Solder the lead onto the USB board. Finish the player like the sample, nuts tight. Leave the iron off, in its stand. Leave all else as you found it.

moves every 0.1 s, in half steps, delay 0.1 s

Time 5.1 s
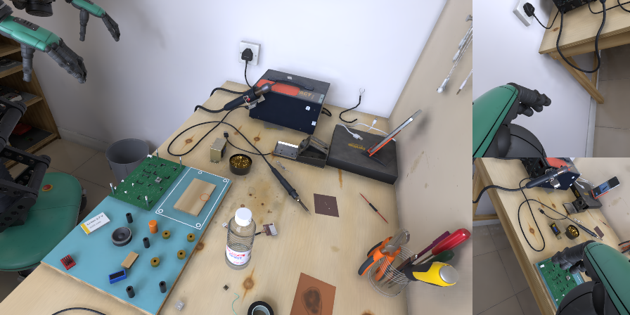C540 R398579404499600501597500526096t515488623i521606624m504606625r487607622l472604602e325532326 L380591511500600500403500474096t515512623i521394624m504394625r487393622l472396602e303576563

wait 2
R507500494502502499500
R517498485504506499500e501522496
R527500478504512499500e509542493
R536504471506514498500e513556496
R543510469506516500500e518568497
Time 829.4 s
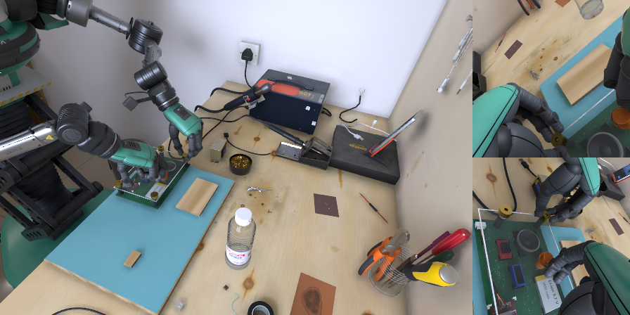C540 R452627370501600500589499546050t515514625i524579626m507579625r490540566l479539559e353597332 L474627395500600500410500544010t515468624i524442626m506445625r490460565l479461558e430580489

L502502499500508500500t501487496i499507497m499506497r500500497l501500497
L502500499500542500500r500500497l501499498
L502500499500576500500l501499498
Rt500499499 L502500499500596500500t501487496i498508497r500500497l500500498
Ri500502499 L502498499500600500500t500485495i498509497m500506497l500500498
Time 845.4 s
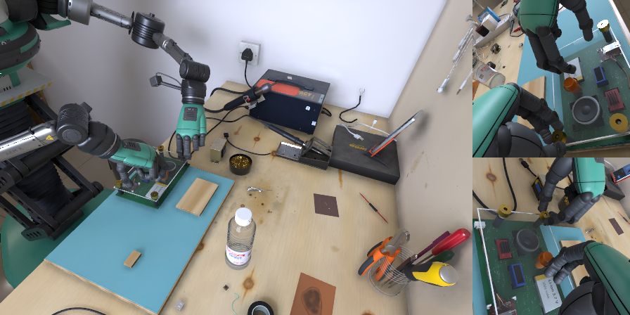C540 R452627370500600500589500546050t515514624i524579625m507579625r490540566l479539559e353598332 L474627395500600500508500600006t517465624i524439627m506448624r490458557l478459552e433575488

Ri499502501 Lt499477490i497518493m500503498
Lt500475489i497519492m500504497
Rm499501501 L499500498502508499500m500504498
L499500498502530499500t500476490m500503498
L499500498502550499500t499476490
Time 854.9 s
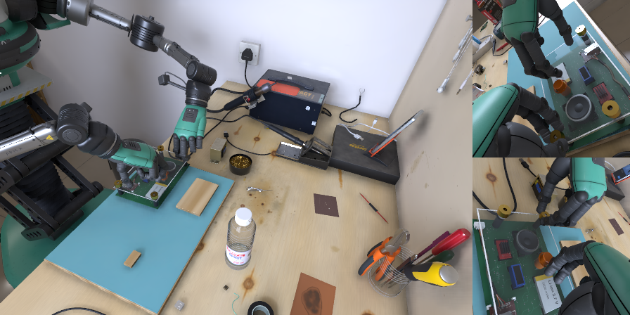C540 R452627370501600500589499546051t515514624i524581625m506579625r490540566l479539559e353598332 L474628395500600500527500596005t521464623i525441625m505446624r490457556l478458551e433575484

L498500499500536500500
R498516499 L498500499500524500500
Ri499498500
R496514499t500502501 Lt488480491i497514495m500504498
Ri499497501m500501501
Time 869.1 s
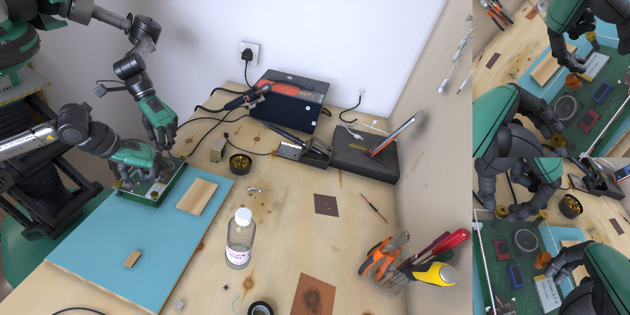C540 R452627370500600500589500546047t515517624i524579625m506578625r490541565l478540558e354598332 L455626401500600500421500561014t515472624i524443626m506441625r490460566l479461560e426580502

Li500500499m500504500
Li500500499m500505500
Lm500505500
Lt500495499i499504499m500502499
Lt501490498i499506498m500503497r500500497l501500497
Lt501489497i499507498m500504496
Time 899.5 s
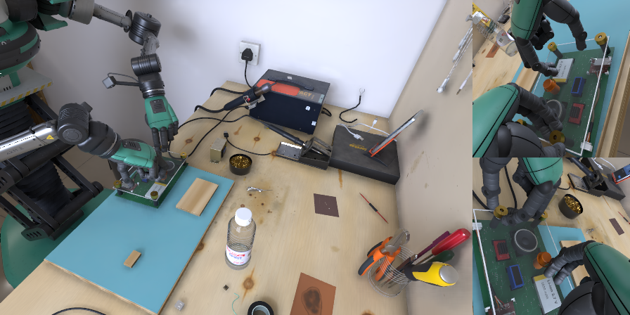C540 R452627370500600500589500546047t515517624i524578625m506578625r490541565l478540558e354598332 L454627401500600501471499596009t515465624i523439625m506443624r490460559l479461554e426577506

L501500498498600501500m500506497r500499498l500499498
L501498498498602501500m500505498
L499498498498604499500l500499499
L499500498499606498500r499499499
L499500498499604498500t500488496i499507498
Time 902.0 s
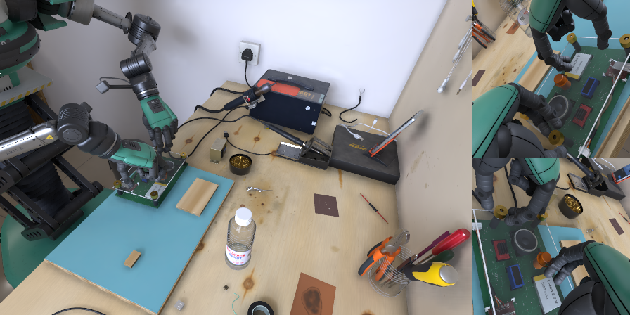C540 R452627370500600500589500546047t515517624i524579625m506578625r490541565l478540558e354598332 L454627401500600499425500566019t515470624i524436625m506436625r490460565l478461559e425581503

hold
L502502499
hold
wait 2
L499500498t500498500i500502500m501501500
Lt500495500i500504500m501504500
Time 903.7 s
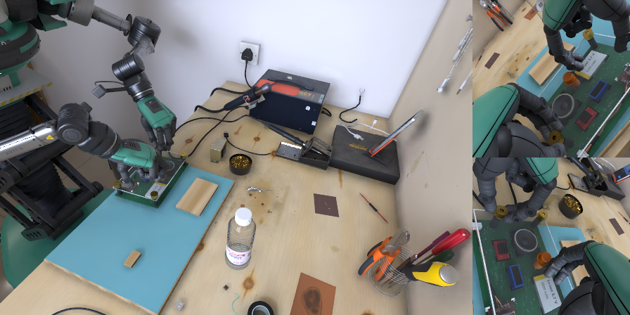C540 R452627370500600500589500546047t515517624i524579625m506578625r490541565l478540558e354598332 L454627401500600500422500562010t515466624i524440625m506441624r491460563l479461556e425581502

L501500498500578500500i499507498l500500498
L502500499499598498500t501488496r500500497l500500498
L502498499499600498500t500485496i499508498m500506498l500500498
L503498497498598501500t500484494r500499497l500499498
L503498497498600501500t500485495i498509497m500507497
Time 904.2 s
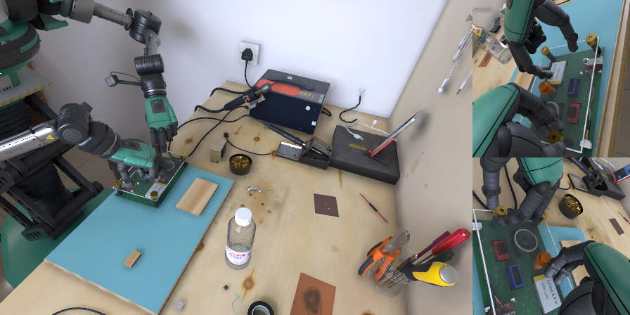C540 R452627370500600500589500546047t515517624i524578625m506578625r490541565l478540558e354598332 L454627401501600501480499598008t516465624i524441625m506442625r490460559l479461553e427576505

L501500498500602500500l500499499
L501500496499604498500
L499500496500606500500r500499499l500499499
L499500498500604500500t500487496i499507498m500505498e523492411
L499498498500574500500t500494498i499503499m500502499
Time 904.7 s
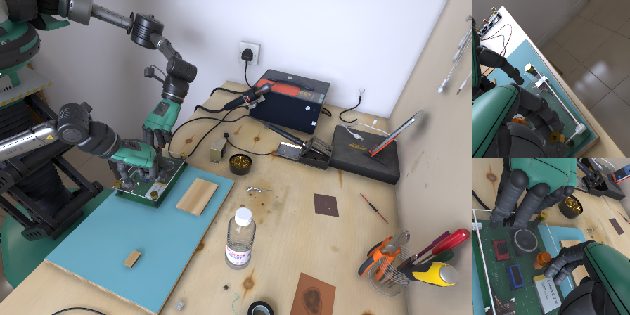C540 R452627370500600500589500546047t515516624i524578625m506578625r490541565l478540558e354598332 L454627401501600500563500577008t516465624i524441625m506443624r490459557l478459551e432576488

Lt499500500i500499500m500499500r500501501l500501501
Lt499501500i500499500
Lt499501500i500498500m500498500
Lt500501500i500498500m500497500
Lt500502500i500497500m500496500
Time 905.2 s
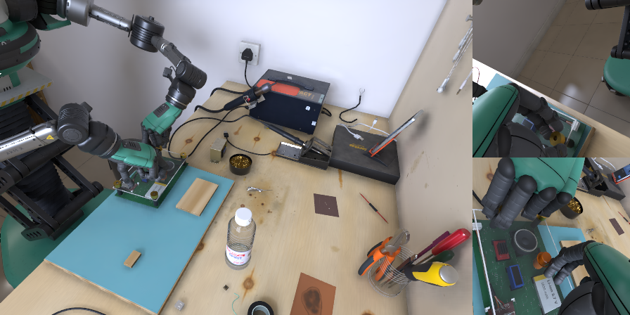C540 R452627370500600500589500546047t515516624i524578625m506578625r490541565l478540558e354598332 L454627401501600499579500561013t516468625i524439625m506441625r490459557l478460552e433575484

Lt500502499
hold
Lt499501500m500499500r500500502l501500502
L500502500500498500500r500499504l501501504
L502502499500468500500r500500504l500501503
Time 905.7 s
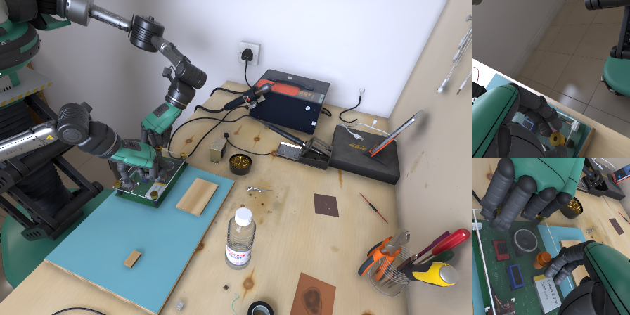C540 R452627370500600500589500546047t515517624i524578625m506578625r490541565l478540558e354598332 L454627401501600500579500561019t516470624i524436626m506437625r490459560l479460554e433575484

L502502499500428500500m500499501l500500502
L502500501501402502500r500500502l500500502
L501500502501396502500r500500502
L500500500499398502500e480488570
L499500498498400501500r500500502l501500502
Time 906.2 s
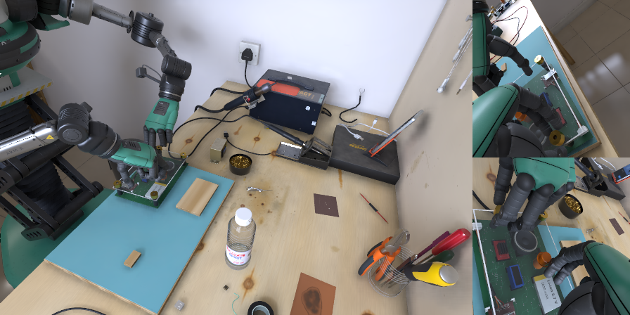C540 R452627370500600500589500546047t515517624i524578625m506578625r490541565l478540558e354598332 L454627401500600501515499599019t515470624i524436626m506436626r490459563l478461557e428576502

L499500498498400501500r500500502e481510534
L499502498499398502500
L500502500501396502500r500500501l500500501
L502500499500396500500
L501500498500422500500
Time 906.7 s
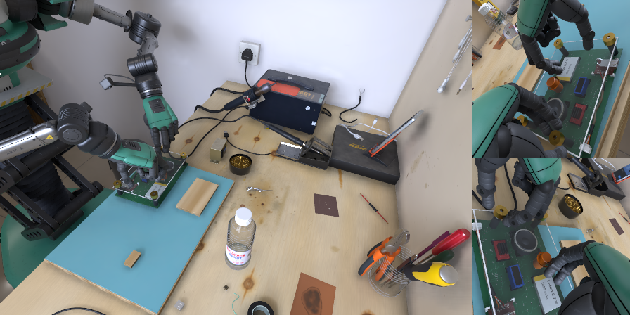C540 R452627370500600500589500546047t515516624i524578625m506578625r490541565l478540558e354598332 L454627401500600500433500574019t515470624i524436626m506436626r490459565l479461559e425580504

L503502497500460500500
L504502499
hold
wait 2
Lt500496500i500504500m500505500
Lt500495500i500506500m500506500
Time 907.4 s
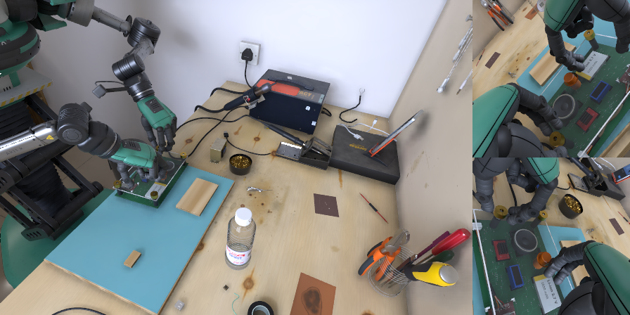C540 R452627370500600500589500546047t515517624i524578625m506578625r490541565l478540558e354598332 L454627401500600500421500561019t515470624i524436626m506436626r490459566l479461560e425582502

Lt500495500i500506500m500506500
Lt499500500i500506500m500506500
Li499501499m500504499
Lt500492498i499504498m500503498
Lt501484495i498506497m500505496r500500497l500500498
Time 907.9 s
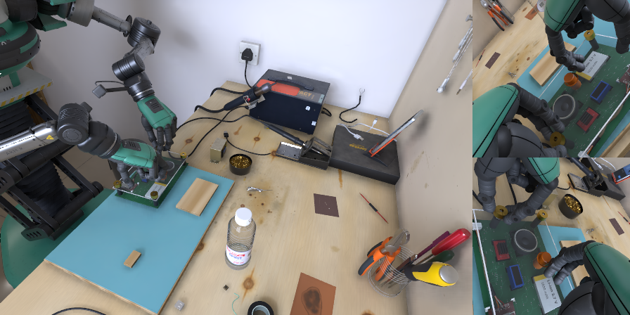C540 R452627370500600500589500546047t515517624i524578625m506578625r490541565l478540558e354598332 L454627401500600500421500561012t515469625i524441626m506443626r490459566l479461560e425582502

Lt502480493i498510497m499507496l501500497
L500500500500512500500m499508496
L500500500500548500500r499500497l501499497
L502500499500584500500
L502500499500600500500t502484495r500500497l500500498
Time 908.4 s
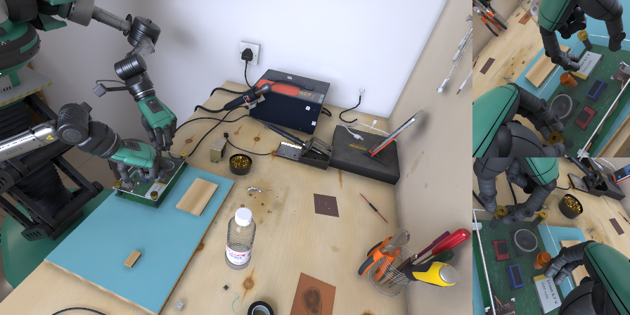C540 R452627370500600500589500546047t515517624i524578625m506578625r490541565l478540558e354598332 L454627401500600500436500577008t516465624i524442626m506443625r490459561l479460556e425579505

L501498498499600498500i498510496r500499497l500500498
L501498498499600498500
L501498498498600501500t500484494r500499497l500499498
L501498498498602501500
L501498498500604500500
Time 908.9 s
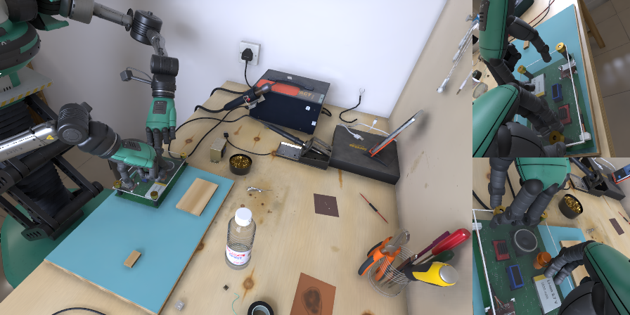C540 R452627370500600500589500546047t515516624i524578625m506578625r490541565l478540558e354598332 L454627401501600501509499600007t516465624i524442626m506443625r490459558l479460553e428576503

L501498498499606498500m500507497r500499499l500499499
L499498498499600498500t500488496i498507498m500505498
L499498498500564500500t500496499i499503499m500502499
L499498498500526500500t500501500i500499500m500499500r500501500l500501501
Li500499500
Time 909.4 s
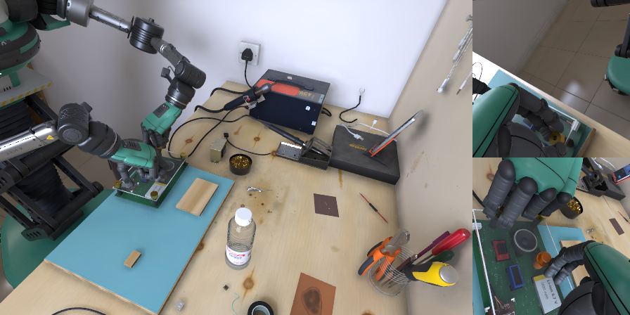C540 R452627370500600500589500546047t515516624i524578625m506578625r490541565l478540558e354598332 L454627401500600500579500561009t517466624i524441626m506443625r490458556l478458551e432577484

Lt500501500i500498500m500498500
Lt500501500i500498500m500497500
Lt500503500i500496500m500495500
Lt500503499m500497500
Li500497500m500498500r500500501
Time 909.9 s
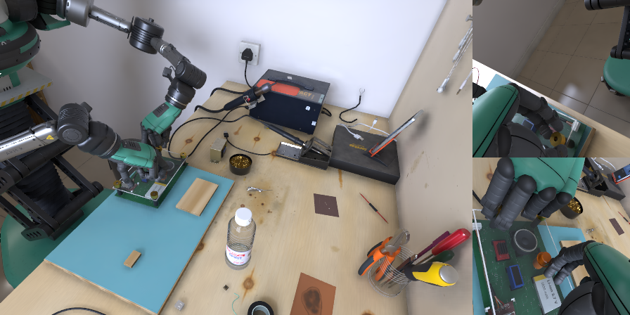C540 R452627370500600500589500546047t515516624i524578625m506578625r490541565l478540558e354598332 L454627401501600499580500560017t517470625i524437626m506438625r490459557l478460552e432577484

Lt499500500m500499500r500501502l501501502
L502502499500494500500m500498500r500501506l501502503
L502502499501460502500r500501504l501501505e494500539
L502502499501422502500t499500500r500500503
L501500502501400502500r500500502l500500503
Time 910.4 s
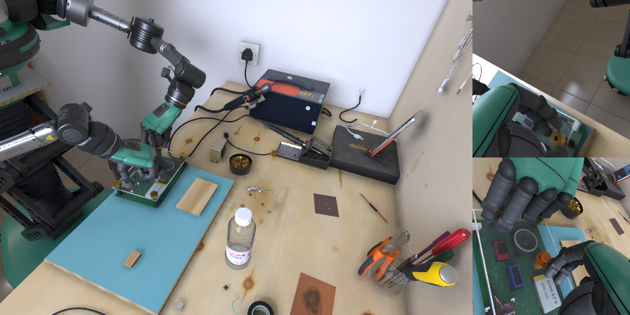C540 R452627370500600500589500546047t515516624i524578625m506578625r490541565l478540558e354598332 L454627401501600500568500573020t516470624i524435626m506436625r490460562l479461556e431577491

L501500502500396500500r500500502
L500500500498396501500i499501500r500500502l500500502
L499500498498400501500r500500502
L499500498499400502500
L499500498499400502500r500500502
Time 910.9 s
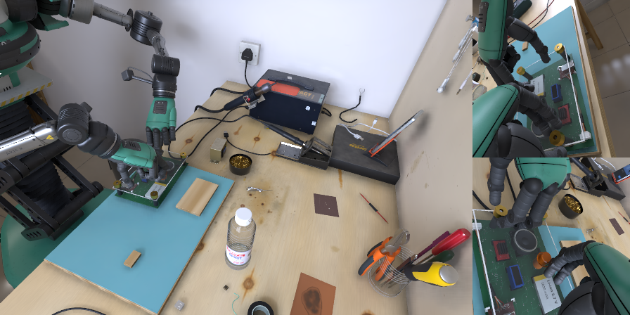C540 R452627370500600500589500546047t515516624i524578625m506578625r490541565l478540558e354598332 L454627401501600500486500599020t515471624i523436626m506436625r491460565l478461559e426576506

L499502498501398502500
L501502498500400500500
L501500498500428500500
L502500499500466500500
hold
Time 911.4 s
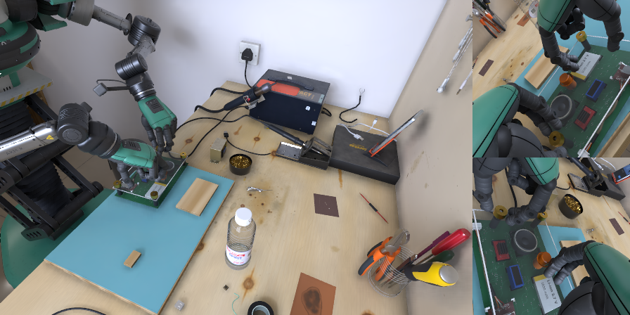C540 R452627370500600500589500546047t515517624i524578625m506578625r490541565l478540558e354598332 L454627401500600499422501563020t515471624i523436626m506436625r491460566l479461560e425582502

hold
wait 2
L501502498
Lt500498500i500504500m501502500
Lt500495500i500506500m501505500
L502502499i500506499m500505500
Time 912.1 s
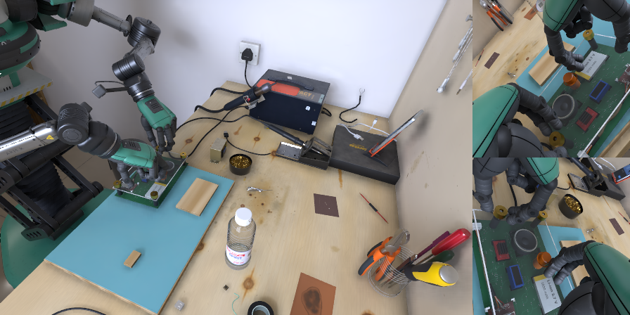C540 R452627370500600500589500546047t515516624i524578625m506578625r490541565l478540558e354598332 L454627401500600500421500562017t515470624i523438626m506437625r491460566l479461560e425582502

Lt500496500i500507499m500505500
Lt500501500i500501500m500505500
Lm500505500
Lt500495499i499504499m500501499
Lt501487497i499507498m499503498r500500498l500500498
Lt502482495i499510497m499505497r500500497l501500497
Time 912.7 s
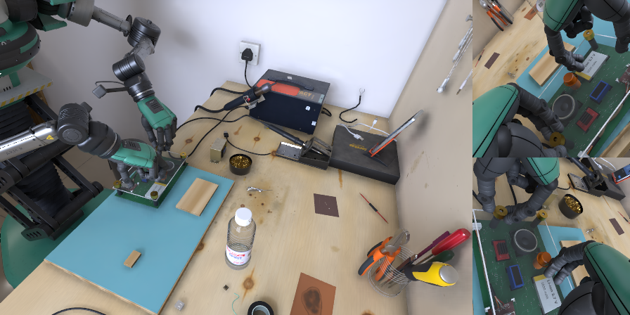C540 R452627370500600500589500546047t515516624i524578625m506578625r490541565l478540558e354598332 L454627401500600500421500562010t515468625i524442626m506442625r491460566l479461559e425582502

Lt502487496i499508497
L502500499500506500500r500500497l501499497
L502500499500540500500r500500497e503478518
L502500499500578500500l500500498
L502500499500598500500t501487496r499500497l500500498
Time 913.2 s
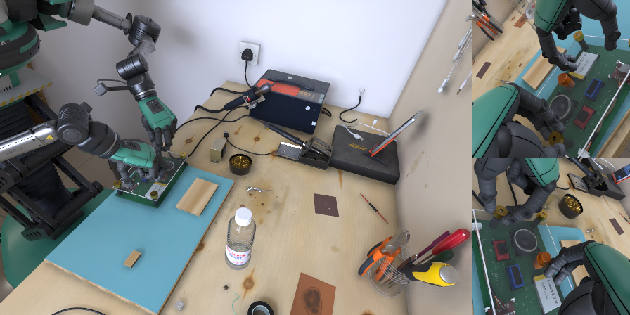C540 R452627370500600500589500546047t515516624i524578625m506578625r490541565l478540558e354598332 L454627401500600501440499580008t516466624i525442626m506443625r491460561l479460555e425579505

L502500499499600498500t500485495i498509497m500506497l500500498
L503498497498600499500t500484494i497510496m500507496r500499497l500499498
L503498497498600501500l500499498
L503498497500602500500m500506497r500499498
L501498498500604500500
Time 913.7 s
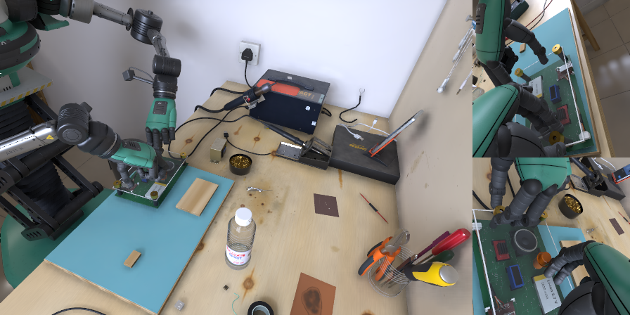C540 R452627370500600500589500546047t515516624i524578625m506578625r490541565l478540558e354598332 L454627401501600501523499597008t516465624i524442626m506443624r490459558l479459552e429576500

L501498498498606501500
L501498498498604501500t499487496i498509497m500505498r500499499l500499499
L499498498500574500500t500495499i499504499m500502499
L499498498500534500500t500501500i500499500m500499500r500500501l500500501
Li500499500r500501501l500501501
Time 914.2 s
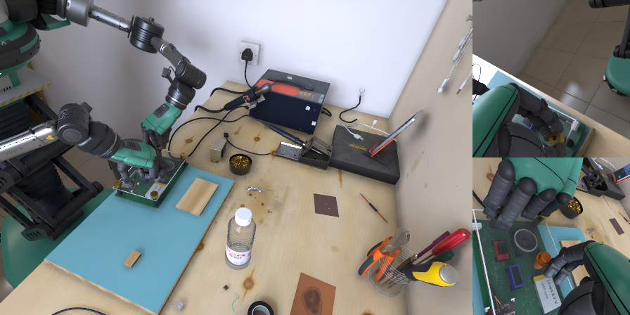C540 R452627370500600500589500546047t515516624i524578625m506578625r490541565l478540558e354598332 L454627401501600500579500561009t516466624i524441626m506443625r490458556l478458551e432576485

Lt500501500i500498500m500498500
Lt500501500i500498500m500498500
Lt500503500i500497500m500497500
Lm500497500
Li500497500m500497500r500500501l501500501
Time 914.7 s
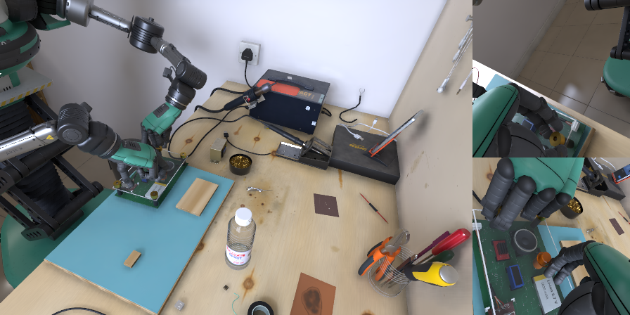C540 R452627370500600500589500546047t515516624i524578625m506578625r490541565l478540558e354598332 L454627401500600499580500560017t516470624i524437626m506439625r490459558l478459552e433576484

Lt499500500r500500502l501502502
L502502499500498500500t499500500r500499504l501501505e503492503
L502502499500468500500m500499500r500500504
L504500499502428499500l500500503
L502500501501402502500r499500502l500500502
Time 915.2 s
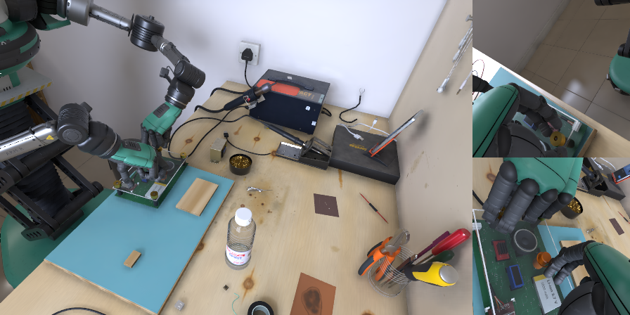C540 R452627370500600500589500546047t515516624i524578625m506578625r490541565l478540558e354598332 L454627401501600500564499577019t516470624i524435626m506436625r491459562l479461557e432576490

L501500502499396502500r499500502l500500502
L500500500498396501500r500500502
L499500498500400500500r500500502l500500501
L499500498499402502500e481510534
L499502498499400502500
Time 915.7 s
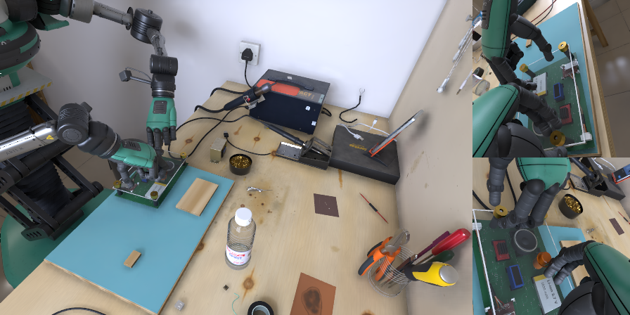C540 R452627370500600500589500546047t515516624i524578625m506578625r490541565l478540558e354598332 L454627401500600501481500598020t516471624i524435626m506436625r490459565l478461559e426576505

L500502500501398502500
L501500498500396500500
L501500498500420500500r500501501
L504502499500458500500
hold
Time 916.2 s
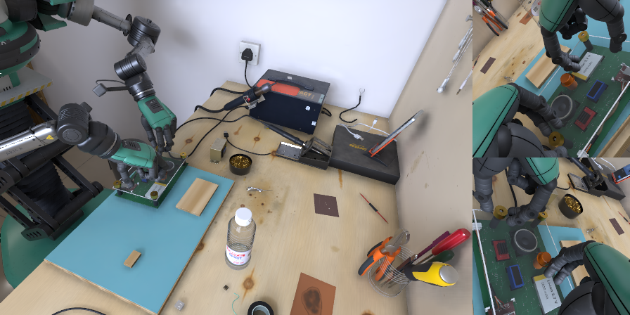C540 R452627370500600500589500546047t515517624i524578625m506578625r490541565l478540558e354598332 L454627401500600499421501562020t516471624i524435626m506436625r490460566l478461559e425582502

L502502499
hold
hold
L500502500i500502499
Lt499495500i500507499m500504500
L500502500i500506500
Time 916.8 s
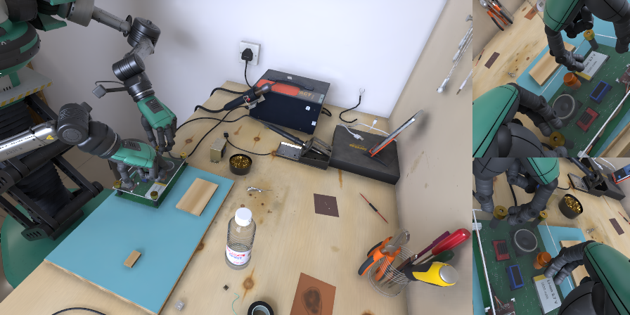C540 R452627370500600500589500546047t515516624i524578625m506578625r490541565l478540558e354598332 L454627401500600500421500561019t515470624i524437625m506436625r490460566l478461559e425582502

Lt500495500m500504500
Lt500501500i500499500m500504500
Lm500504500
Lt500498499i500502499m500499500
Lt501490498i499506499m500502499r500499499
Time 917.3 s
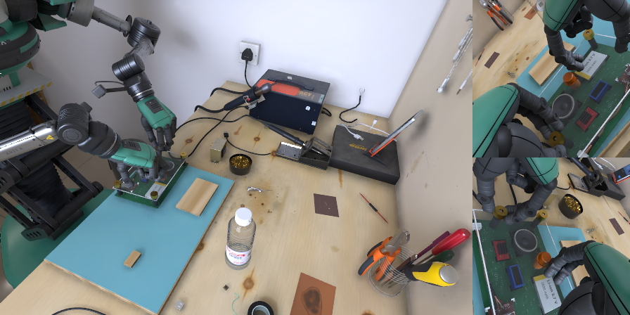C540 R452627370500600500589500546047t515516624i524578625m506578625r490541565l478540558e354598332 L454627401500600500421500561013t515468625i524439625m506441625r490460566l478461559e425582502

Lt501486496i499508498m500504497r500500497l501500497
L500500500500526500500t501489497m500505498
L502500499500564500500t502488497m500505498r500500497
L502500499499592498500i498507498r500500497l501499498
L501500498499600498500t501487496m500506498r500500497l501499498
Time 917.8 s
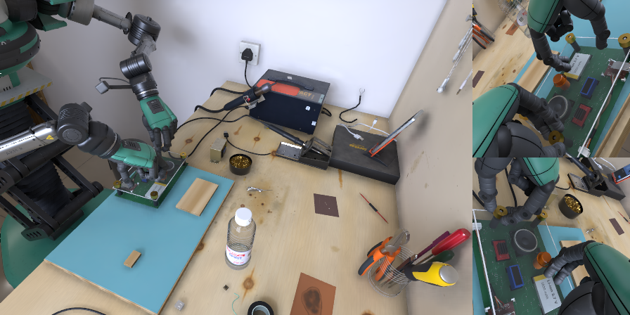C540 R452627370500600500589500546047t515516624i524578625m506578625r490541565l478540558e354598332 L454627401500600501448500586008t516465624i524441626m506442625r490460562l479460556e425579506

L501498498499600498500t500485495i498509497m500507497r500500497l500500498
L503498497500600500500t500484494i498510496r500500497l500500498
L501500498498602501500l500500498
L501500498498604501500r500499498l500499498
L501498498498604499500
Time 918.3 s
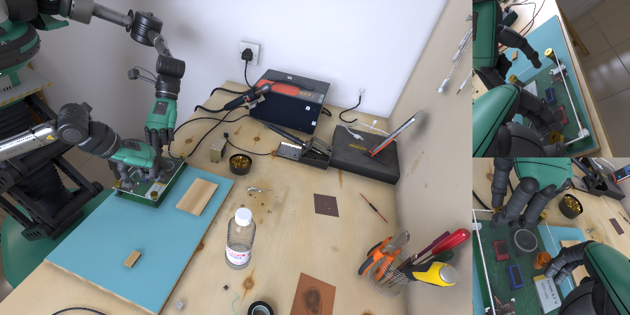C540 R452627370500600500589500546047t515516624i524578625m506578625r490541565l478540558e354598332 L454627401500600500533500594008t516465624i524442625m506442625r490460558l479460552e429577498

L499498496499606498500
L499498496500588500500t500491497i499505498m500503498
L499498498500550500500t500499500i500501500m500501500
Lt500501500i500499500m500499500
Li500498500m500498500
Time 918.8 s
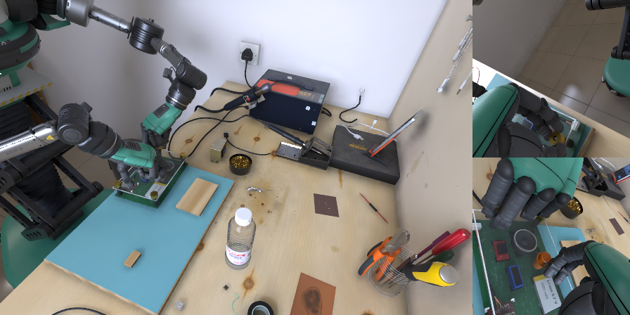C540 R452627370500600500589500546047t515516624i524578625m506578625r490541565l478540558e354598332 L454627401500600499580500560011t516467625i524441626m506442625r490459558l478459552e432577484

Lt500501500i500498500m500497500
Lt500501500i500497500m500497500
Lt500503499i500496500m500496500
Li500497500
Lr500501501l500501501
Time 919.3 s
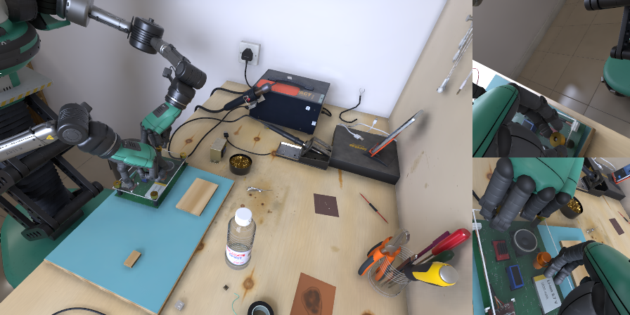C540 R452627370500600500589500546047t515516624i524578625m506578625r490541565l478540558e354598332 L454627401501600499580500560018t516470624i524436625m506437625r490459558l478459552e432577484

Lt499500500r500500502l501502503
L502502499500482500500r500499505l500501505
L502502499500444500500i499500500r500499504e492500554
L502502499501410502500r500500504l500500503
L501500502501396502500l501501502
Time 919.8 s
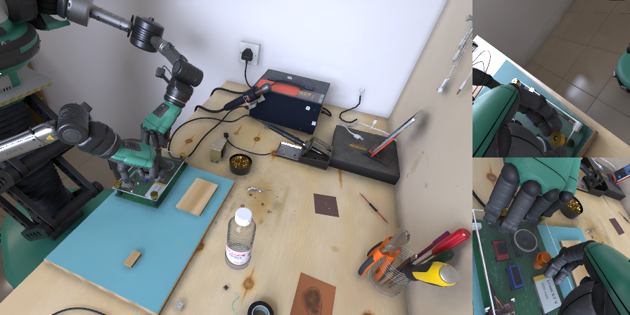C540 R452627370500600500589500546047t515516624i524578625m506578625r490541565l478540558e354598332 L454627401501600500556499583019t515470624i524436625m506436625r490459563l478461557e431577493

L500500500501396502500r500500502l500500502
L499500498498398501500r500500502l500500502
L499500498498400501500
L500500500499400502500
L499500498499400502500
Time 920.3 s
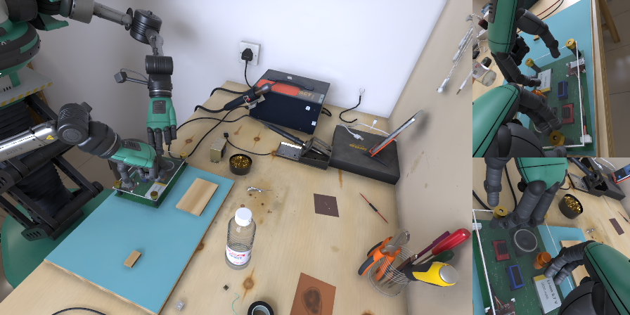C540 R452627370500600500589500546047t515516624i524578625m506578625r490541565l478540558e354598332 L454627401500600500470500595019t515470624i523436625m506436625r490459566l478461560e426576506

L499502498501398502500
L501502498500408500500
L504500499500442500500
hold
hold
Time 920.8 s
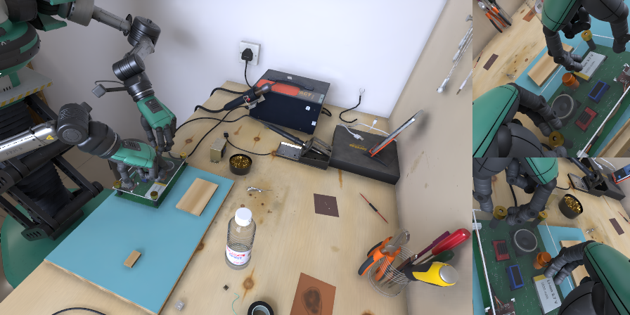C540 R452627370500600500589500546047t515516624i524578625m506578625r490541565l478540558e354598332 L454627401500600499421501562019t515470624i523436625m506436625r490459566l478461560e425582502

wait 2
Lt500497500i500504500m500503500
Lt500496500i500505500m500504500
Li500505500
Lt500496501i500505500m500504501
Lt500501500i500500499m500504500
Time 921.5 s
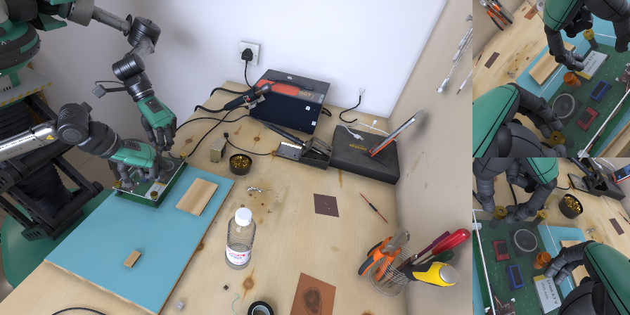C540 R452627370500600500589500546047t515516624i524578625m506578625r490541565l478540558e354598332 L454627401500600500421500562013t515468624i524440626m506440625r490459566l478461560e425582502

Li500500499m500505500
Lt500495499i500504499m500501499
Lt501488497i499507499m500504498r500500499l501500498
Lt501485496i499509498m500505497r500500497
Lm500506497l501500497
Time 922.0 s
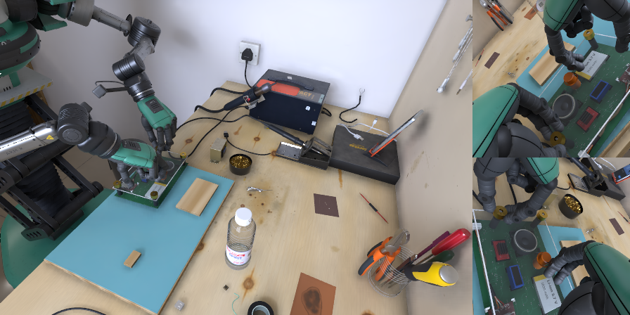C540 R452627370500600500589500546047t515516624i524578625m506578625r490541565l478540558e354598332 L454627401500600500421500562010t515467624i524441626m506442625r490459565l479461559e425582502

L499502498500512500500i498508497r500500497
L499502498500548500500t502486496r500500497l501500497e502476522
L499502498500584500500
L502500499500598500500t502485495i498509497m499506497r499500497l500500498
L502500499499600498500t502483494i498510497m499507497l500500498
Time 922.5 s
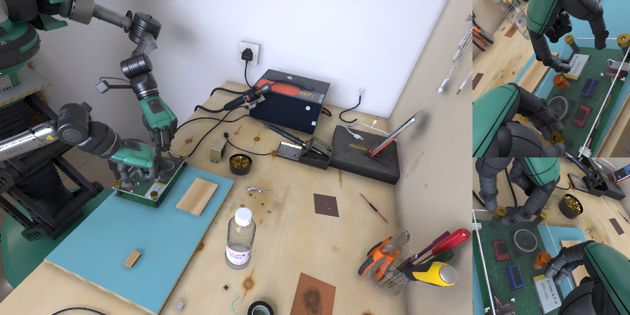C540 R452627370500600500589500546047t515516624i524578625m506578625r490541565l478540558e354598332 L454627401500600500451500587008t515466624i524441626m507443625r491460561l480461555e426576506

L501500498499600498500r500499497l500500498
L501500498498600499500t501483494i498511496l500499498
L501500498498602501500r500499498
L501500498500604500500
L499500498499606498500
